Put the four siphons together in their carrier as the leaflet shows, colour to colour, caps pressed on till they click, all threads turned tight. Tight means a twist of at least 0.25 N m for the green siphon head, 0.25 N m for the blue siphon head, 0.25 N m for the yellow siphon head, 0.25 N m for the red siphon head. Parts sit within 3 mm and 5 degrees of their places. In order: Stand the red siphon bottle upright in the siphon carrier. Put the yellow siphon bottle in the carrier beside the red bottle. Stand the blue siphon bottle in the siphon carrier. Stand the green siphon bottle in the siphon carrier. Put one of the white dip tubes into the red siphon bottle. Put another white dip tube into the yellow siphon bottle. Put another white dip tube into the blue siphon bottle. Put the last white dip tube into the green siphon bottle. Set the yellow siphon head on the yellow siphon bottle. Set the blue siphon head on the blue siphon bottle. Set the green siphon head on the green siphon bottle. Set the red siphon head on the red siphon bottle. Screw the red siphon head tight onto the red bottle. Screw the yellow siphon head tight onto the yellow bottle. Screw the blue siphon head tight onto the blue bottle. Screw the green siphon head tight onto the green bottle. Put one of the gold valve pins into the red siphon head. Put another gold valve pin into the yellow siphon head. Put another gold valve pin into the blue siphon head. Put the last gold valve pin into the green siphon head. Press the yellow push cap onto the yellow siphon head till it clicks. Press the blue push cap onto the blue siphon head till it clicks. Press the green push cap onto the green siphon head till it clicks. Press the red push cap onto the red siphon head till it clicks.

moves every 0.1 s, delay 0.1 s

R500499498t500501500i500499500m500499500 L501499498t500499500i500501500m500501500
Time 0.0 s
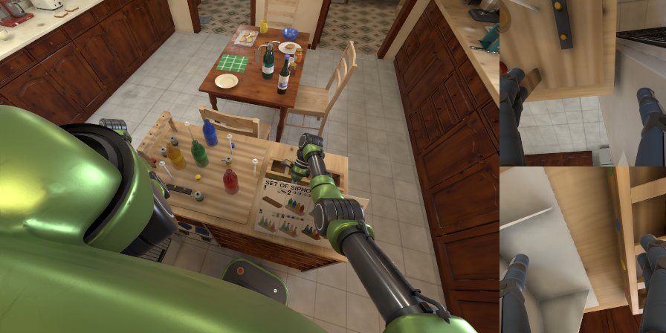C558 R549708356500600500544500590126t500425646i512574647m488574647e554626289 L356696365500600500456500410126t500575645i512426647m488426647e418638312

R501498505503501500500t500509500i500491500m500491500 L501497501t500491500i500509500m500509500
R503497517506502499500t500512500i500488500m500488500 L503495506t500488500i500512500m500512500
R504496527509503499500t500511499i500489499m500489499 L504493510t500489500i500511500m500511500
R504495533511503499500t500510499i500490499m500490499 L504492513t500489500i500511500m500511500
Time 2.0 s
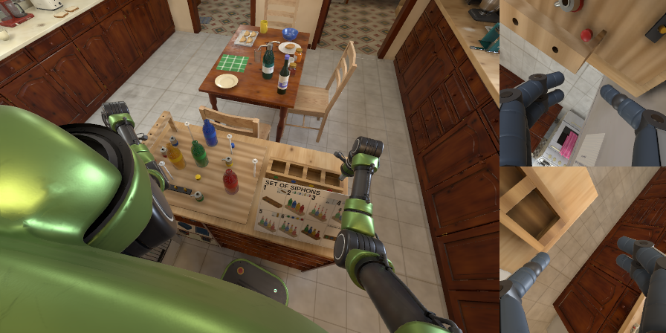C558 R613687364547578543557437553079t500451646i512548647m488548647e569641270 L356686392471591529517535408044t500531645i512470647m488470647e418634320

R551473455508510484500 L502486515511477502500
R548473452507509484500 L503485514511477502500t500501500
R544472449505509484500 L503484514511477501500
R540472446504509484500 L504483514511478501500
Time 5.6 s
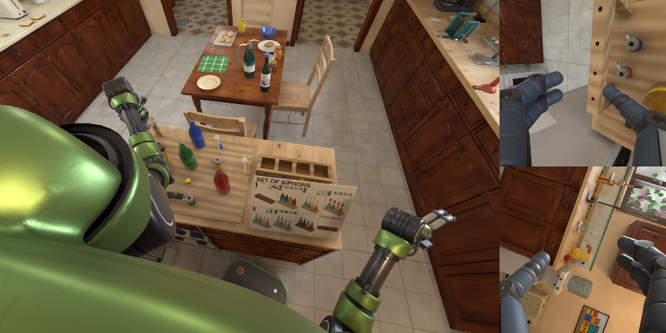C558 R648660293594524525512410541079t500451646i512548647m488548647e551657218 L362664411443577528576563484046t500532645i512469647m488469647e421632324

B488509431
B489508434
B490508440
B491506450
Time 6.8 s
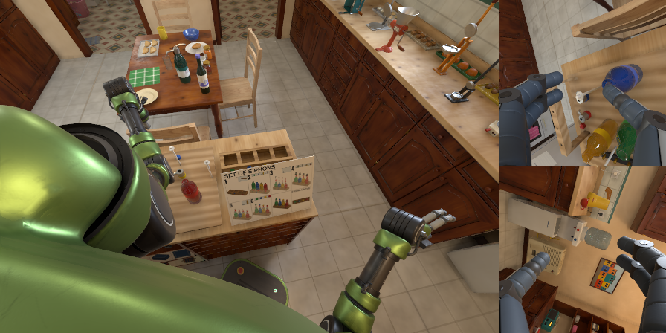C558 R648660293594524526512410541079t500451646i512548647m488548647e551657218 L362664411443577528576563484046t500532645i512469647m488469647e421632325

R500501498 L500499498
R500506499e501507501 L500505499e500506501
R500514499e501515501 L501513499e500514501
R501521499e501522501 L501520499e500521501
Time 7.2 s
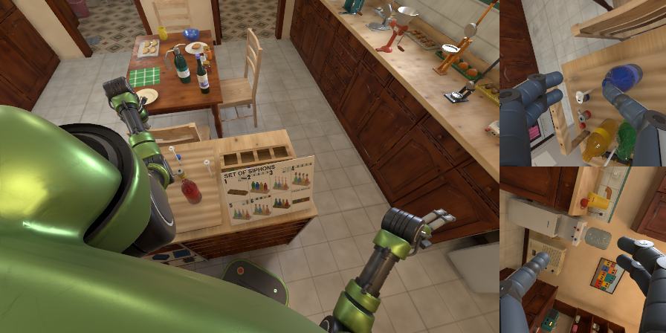C558 R648660293594524525512410541079t500451646i512548647m488548647e551657219 L362664411443577528576563484046t500532645i512469647m488469647e421632325

R501521499e501523501 L501521499e500522501
R501516498e501517501 L501515498e500517501
hold
hold
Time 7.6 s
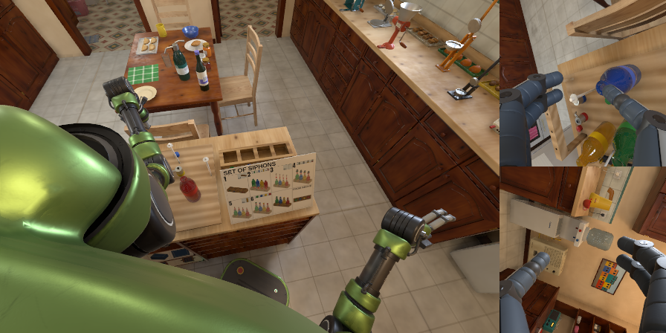C558 R648660293594524526512410541079t500451646i512548647m488548647e551657219 L362664411443577528576563484046t500532645i512469647m488469647e421632325

hold
hold
L500499499
hold
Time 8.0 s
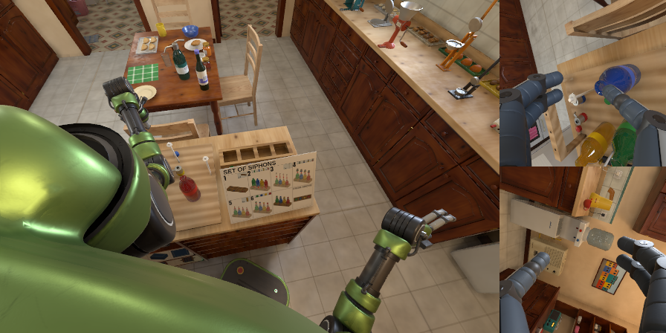C558 R648659293594524525512410541079t500451646i512548647m488548647e551657219 L362664411443577528576563484046t500533645i512469647m488469647e421632325

L501498498
L506497494501497498500
L512496488501494495500
L520500481502489492500
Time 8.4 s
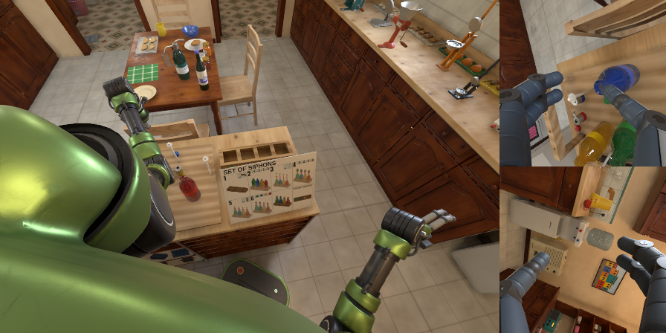C558 R648660293594524525512410541079t500451646i512548647m488548647e551657219 L363663410443577528577562486046t500532645i512469647m488469647e422632325

L527505475502486490500
L532511468502483488500
L536514465502482487500
L538515462501481487500
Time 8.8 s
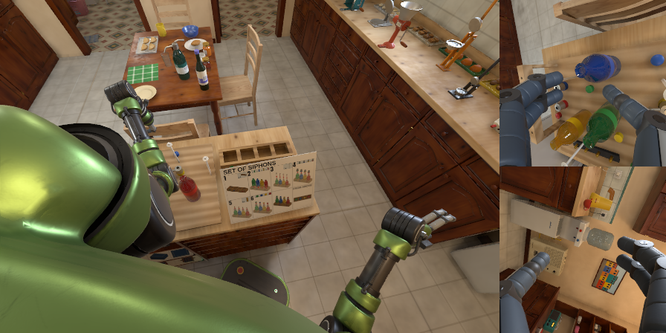C558 R648660293594524525512410541079t500451646i512548647m488548647e551657219 L372666403448583521585553500046t500533645i512469647m488469647e424637320

L539515460501480487500
L540514458500480487500
L541513457500480487500
L542511456500480487500
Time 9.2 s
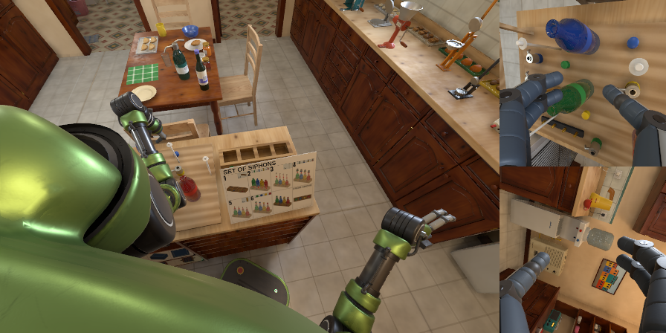C558 R648660293594524525512410541079t500451646i512548647m488548647e551657219 L384671390457590511589540520046t500533645i512469647m488469647e430644311

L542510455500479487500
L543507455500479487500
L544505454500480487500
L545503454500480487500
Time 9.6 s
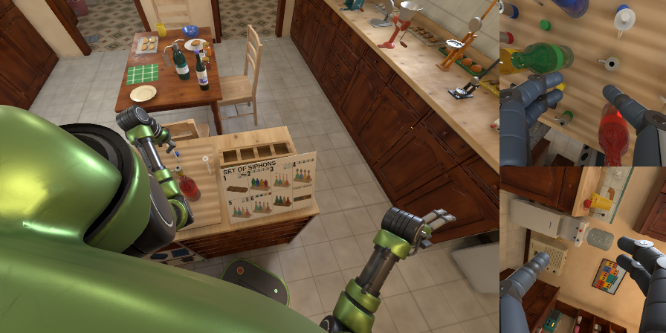C558 R648660293594524525512410541079t500451646i512548647m488548647e551657219 L398674376469595503587527540046t500533645i512469647m488469647e436651299

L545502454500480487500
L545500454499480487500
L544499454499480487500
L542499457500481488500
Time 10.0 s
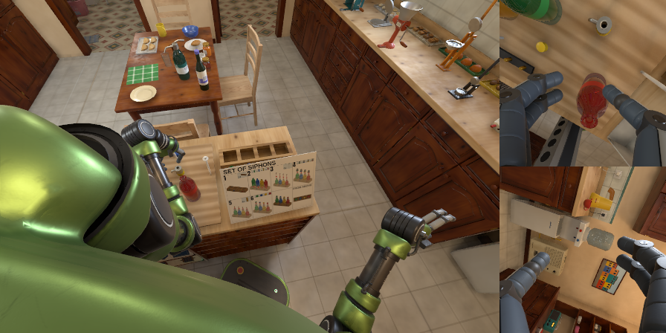C558 R648660293594524525512410541079t500451646i512548647m488548647e551657219 L413675362482598498579516559046t500533645i512469647m488469647e444655286

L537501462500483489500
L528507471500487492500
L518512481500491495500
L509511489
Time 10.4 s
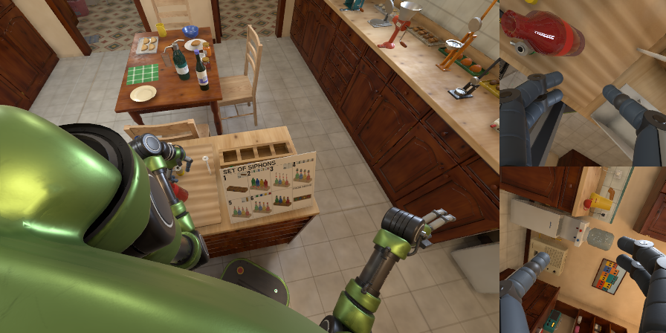C558 R648660293594524525512410541079t500451646i512548647m488548647e551657219 L425676351494600496569507572046t500533645i512469647m488469647e451657273

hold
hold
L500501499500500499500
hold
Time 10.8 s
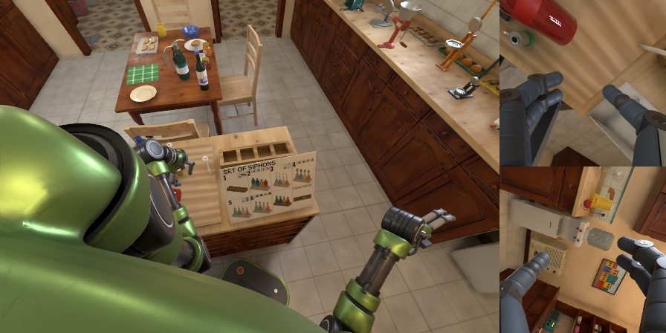C558 R648660294594524525512410541079t500451646i512548647m488548647e551657219 L426679349495600495566506574046t500533645i512469647m488469647e453657268

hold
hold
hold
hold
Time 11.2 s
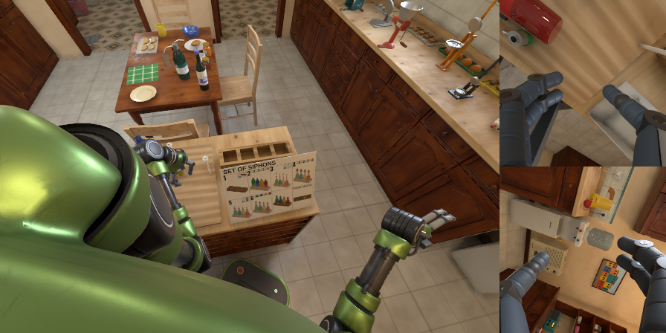C558 R648660293594524525512410541079t500451646i512548647m488548647e551657219 L426679349496600495567506574046t500533645i512469647m488469647e453657268

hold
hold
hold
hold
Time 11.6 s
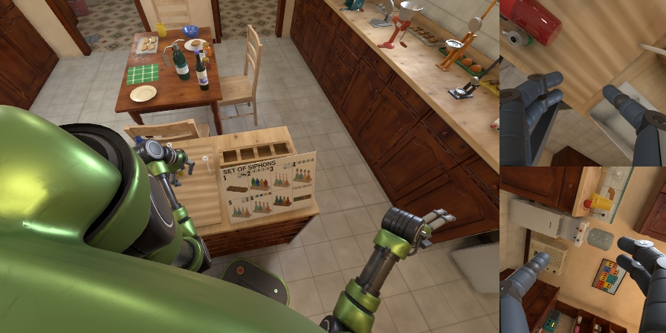C558 R648660293594524525512410541079t500451646i512548647m488548647e551657219 L426679349496600495567506574046t500533645i512469647m488469647e453657268

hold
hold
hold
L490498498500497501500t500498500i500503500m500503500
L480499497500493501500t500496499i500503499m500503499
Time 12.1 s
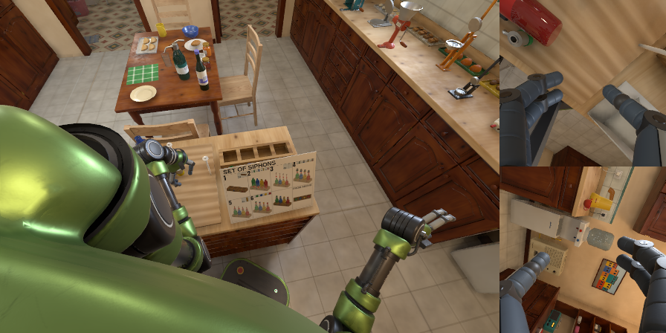C558 R648660293594524525512410541079t500451646i512548647m488548647e551657219 L426679349496600495567506574046t500532645i512469647m488469647e453657268

L466506495500487502500t500488497i500509498m500509498
L456515493500483503500t500496499i500503499m500503499
L448523490501479504500t500502501i500499501m500499501
L445527487501477504500
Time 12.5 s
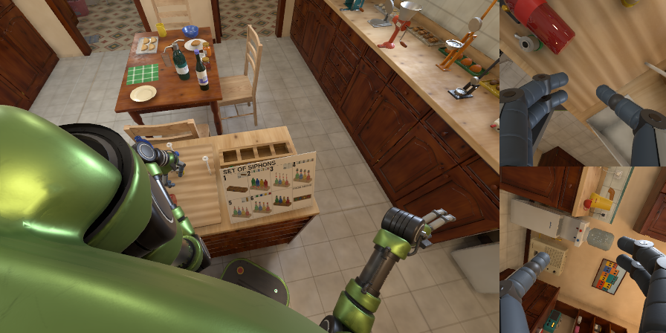C558 R648660293594524526512410541079t500451646i512548647m488548647e551657219 L415681347495600495555507583033t500525644i512475645m488475645e452657269

L445528484501476504500
L446528481500476505500
L447528479500476505500i500499500m500499500
L449527478501476506500
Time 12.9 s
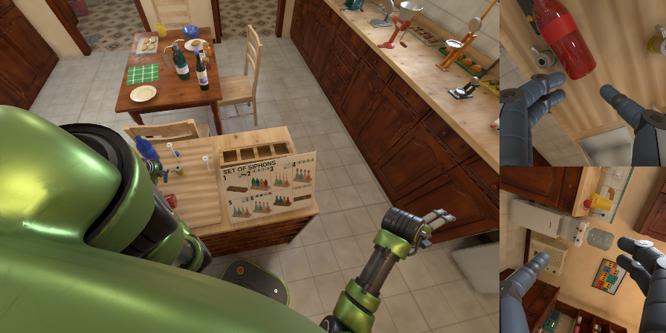C558 R648660293594524526512410541079t500451646i512548647m488548647e551657219 L398690343492599493531509595040t500529645i512472647m488472647e453657269

L450525476501476506500
L452524475502476506500
L453523474502476506500
L455522475502476506500
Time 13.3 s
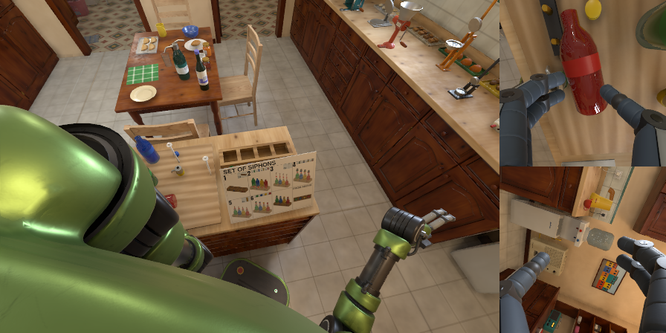C558 R648660294594524526512410541079t500451646i512548647m488548647e551657219 L382699335489599492504508600041t500529645i512471647m488471647e453657269

L459521476503478505500
L463519479503480505500
L471519482503483504500
L478518486502487504500
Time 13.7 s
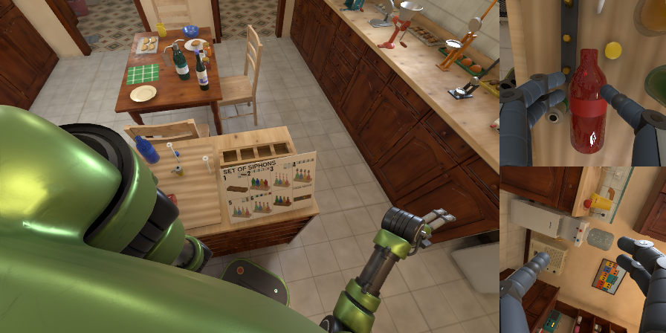C558 R648660294594524526512410541079t500451646i512548647m488548647e551657219 L369706328486599492480505598041t500529645i512471647m488471647e452657269

L488514491
L494508495
hold
hold
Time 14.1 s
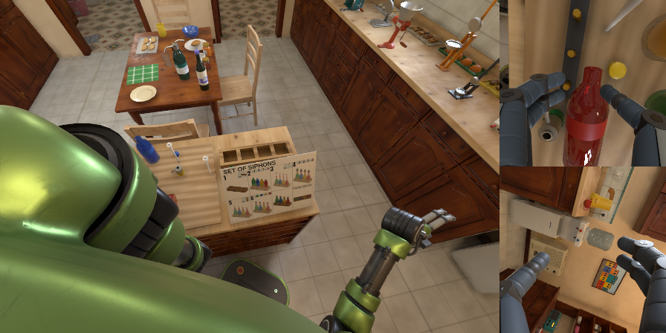C558 R648660294594524525512410541079t500451646i512548647m488548647e551657219 L364710326484598492471503596041t500529645i512471647m488471647e452657269

hold
hold
hold
L500500500
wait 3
L496500506500501500500
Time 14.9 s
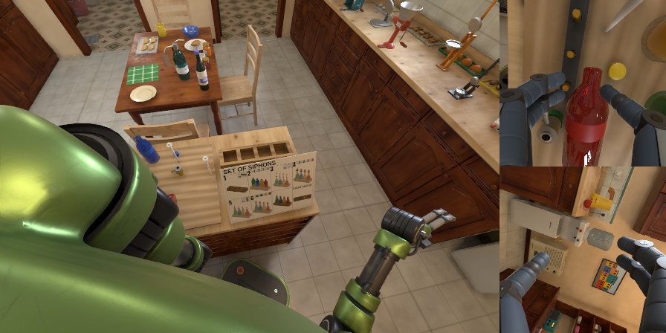C558 R648660294594524525512410541079t500451646i512548647m488548647e551657219 L364710326484598492471503596041t500529645i512471647m488471647e452657269

L493501511500502500500
L493507511
L495515506
L498523502
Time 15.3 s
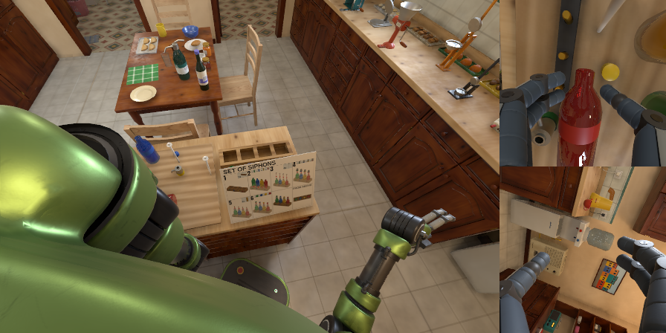C558 R648660294594524526512410541079t500451646i512548647m488548647e551657219 L362712329484598492473503596041t500529645i512471647m488471647e450657271

L500527499
L500524499
L500519499
L500511499
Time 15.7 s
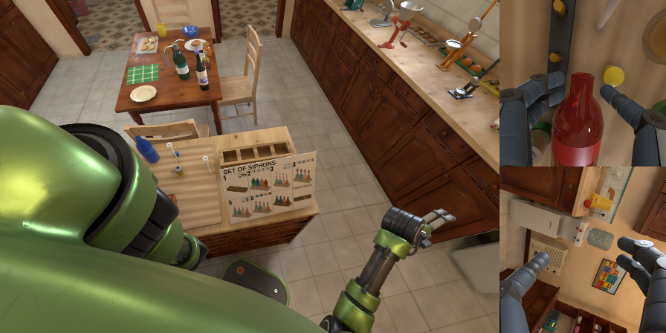C558 R648660294594524525512410541079t500451646i512548647m488548647e551657219 L362720329484598492473504596041t500529645i512471647m488471647e449657271

hold
hold
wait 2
Lt500495500i500505500m500505500
hold
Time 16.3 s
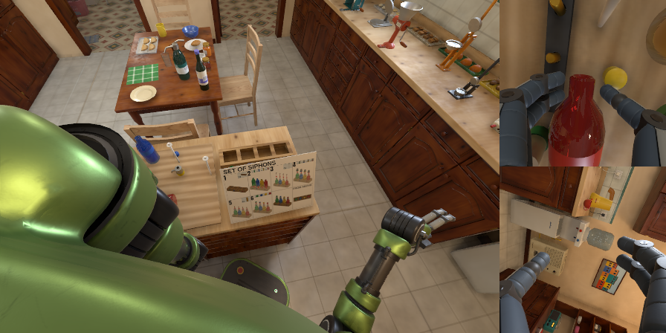C558 R648660294594524525512410541079t500451646i512548647m488548647e551657219 L362722329484598492473503596041t500529645i512471647m488471647e449657271

Lt500495500i500505500m500505500
Lt500495500i500505500m500500499
Lt500495500i500505500
Lt500495500i500505500
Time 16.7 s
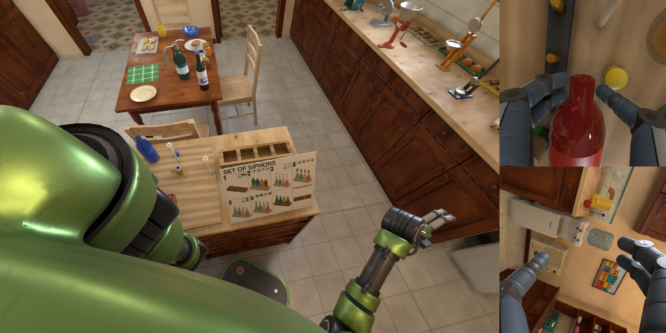C558 R648660294594524525512410541079t500451646i512548647m488548647e551657219 L362722329484598492473503596030t500523645i512477647m488474647e449657271

Lt500499500i500502500m500502500
Lt500496498i500505498m500506499
Lt500492497i500508497m500508499
Lt500491497i500508497m500508498
L501494499t500491497i500508498
L504484498501498499500
L508473499501497498500t500491497
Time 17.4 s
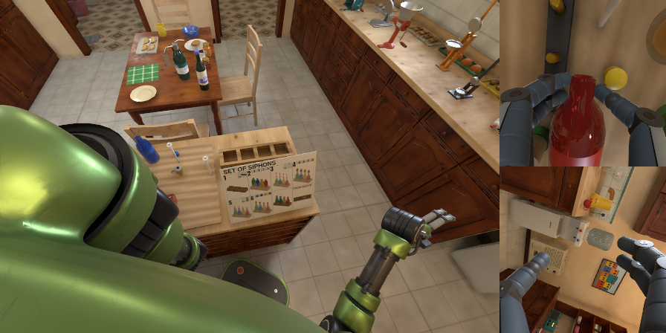C558 R648660294594524525512410541079t500451646i512548647m488548647e551657219 L362722329484598492473503596026t500521645i512479647m488476646e449657271

L512465500501498498500
L515462502501499497500t500494498i500506498m500506499
L517462503501500497500t500496500i500504499m500504500
L519464505501500497500t500504503i500499502m500499502
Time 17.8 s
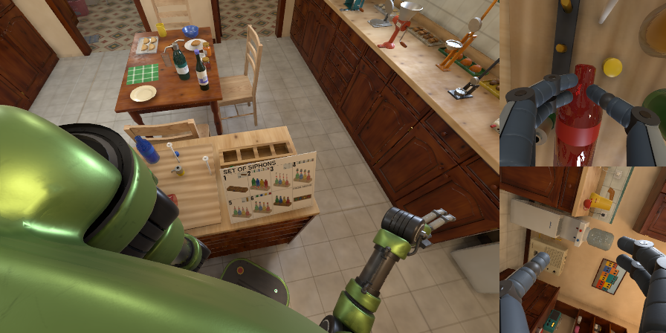C558 R648660294594524525512410541079t500451646i512548647m488548647e551657219 L366712330486599493471503596011t500512642i512487645m488482645e451657270

L515475504t500502503i500500502m500501502
Lt500500503i500501502
Lt500497501i500504500m500504500
L501498499t500496500i500505500m500505500
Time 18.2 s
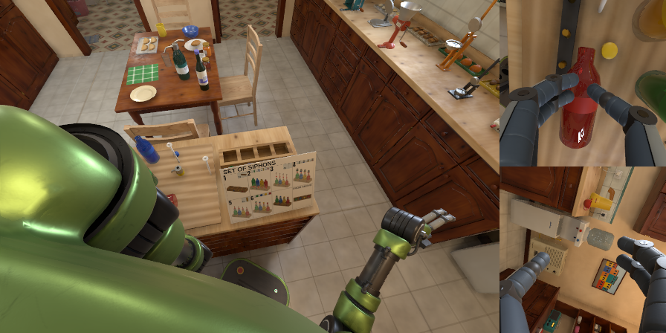C558 R648660294594524525512410541079t500451646i512548647m488548647e551657219 L370703331488599494471503596011t500513645i512487646m488483647e453657269

Lt500495500i500505500m500505500
Lt500495500i500505500m500505500
L499500499t500508500i500492500m500496500
L497501498t500518500i500482500m500486500
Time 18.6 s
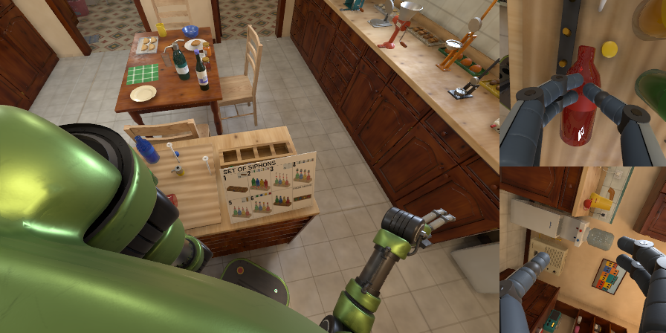C558 R648660294594524525512410541079t500451646i512548647m488548647e551657219 L371703331488599494471503596000t500508646i512493647m488489647e453657269

L494503498500501501500t500520500i500480500m500483500
L490506497i500486500
L487508496500502502500t500507500
L486511496
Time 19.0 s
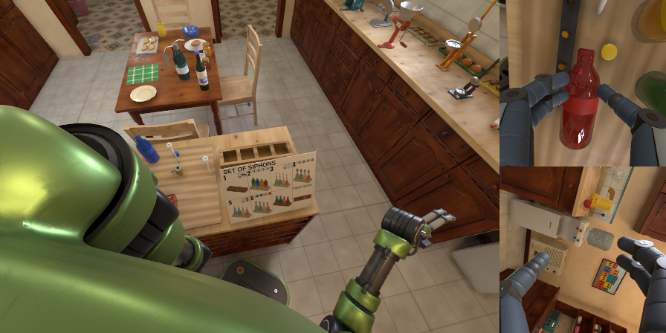C558 R648660294594524525512410541079t500451646i512548647m488548647e551657219 L369704331488599493472503596036t500527646i512474647m488474647e452657269

L486514496499502502500
L487516497
L489517497499501502500
L492517497
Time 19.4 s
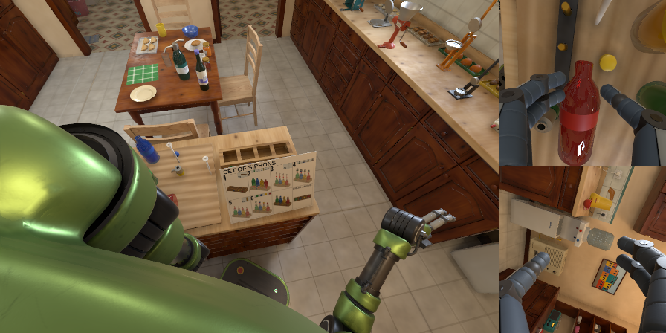C558 R648660294594524525512410541079t500451646i512548647m488548647e551657219 L365708330486599493473503596041t500530646i512472647m488472647e450657271

L495516497
L497514498
L499513499
L500513499
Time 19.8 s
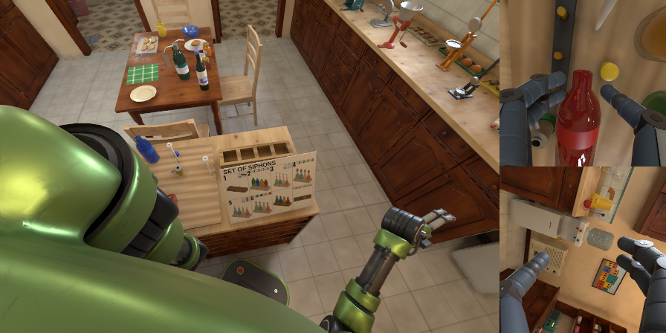C558 R648660294594524525512410541079t500451646i512548647m488548647e551657219 L363714329485599492474503596041t500530646i512472647m488472647e449657271

L500515499
L500517499
L500518499
L500516499
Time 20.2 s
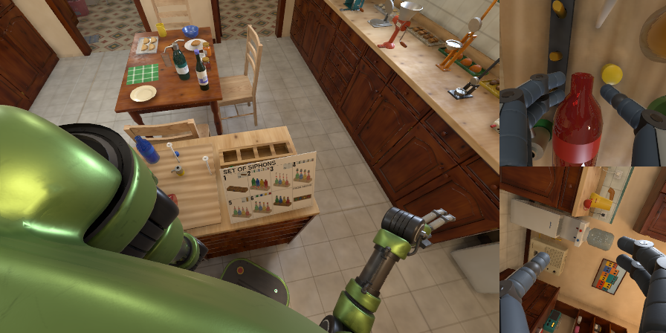C558 R648660294594524525512410541079t500451646i512548647m488548647e551657219 L362718329485599492474503596041t500530646i512472647m488472647e449657271

L500512499
hold
hold
hold
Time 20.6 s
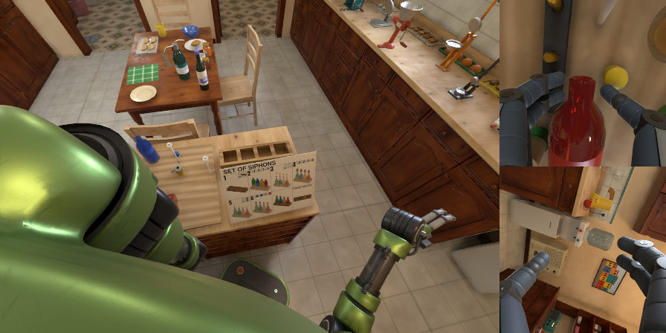C558 R648660294594524525512410541079t500451646i512548647m488548647e551657219 L362723329485599492474503596041t500530646i512472647m488472647e448657272

hold
Lt500494500i500505500m500505500
hold
Lt500494500i500505500m500505500
